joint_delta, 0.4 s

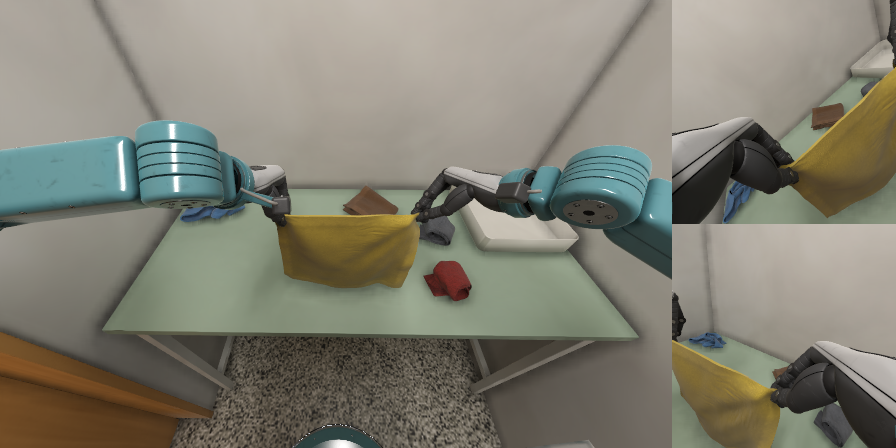R joints 43 66 -29 135 61 -62 68, 453 -191 1060, 9 53 -84, 99 0 11, 0, tips 17 43 124, 22 52 126, 6 41 122. L joints 98 37 -84 126 52 -81 82, 472 62 1058, 9 -12 -99, -98 19 -11, 0, tips 15 -37 125, 21 -49 125, 6 -49 125. Torso joints 309. Base. Head -5 46. Camera 148 -7 1366, 69 -6 -72, -9 -100 0

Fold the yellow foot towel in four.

R504483476461530471486500t503531483i496475488m499496498 L482495480450544531468500t504466483i497522489m499510494 B500500500
